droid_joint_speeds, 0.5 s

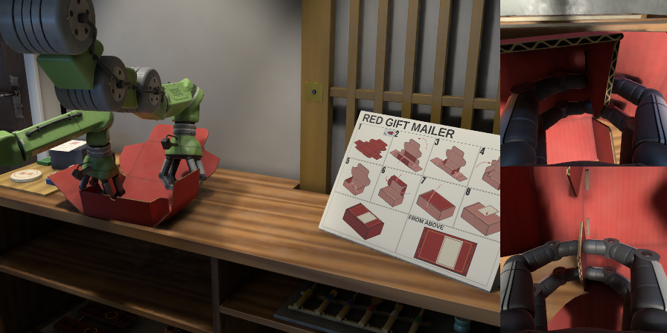R joints -14 43 20 20 45 -129 -32, 565 -84 44, -32 -11 -94, -6 99 -10, 0, tips 18 -9 129, 18 6 130, -18 8 130, -18 -7 130. L joints -18 -14 48 67 31 -119 -36, 481 111 9, 12 13 -98, 3 99 14, 0, tips 18 12 132, 18 -3 128, -18 -3 128, -18 7 129. Torso joints 753. Base. Camera -592 -930 572, 83 46 -31, 48 -88 -2

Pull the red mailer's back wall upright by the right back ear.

[0.00, -0.05, 0.06, 0.01, 0.02, -0.03, 0.01, 1.00, 0.000, -0.002, 0.002, 0.000, 0.000, 0.000, 0.000, 0.000, 0.000, 0.000, 0.000, 0.000, 0.00, 0.00, 0.00, 0.00, 0.00, 0.00, 0.00, 1.00, 0.000, 0.000, 0.000, -0.001, 0.000, -0.002, 0.000, 0.000, 0.000, 0.000, 0.000, 0.000, 0.000, 0.000, 0.000, 0.000]
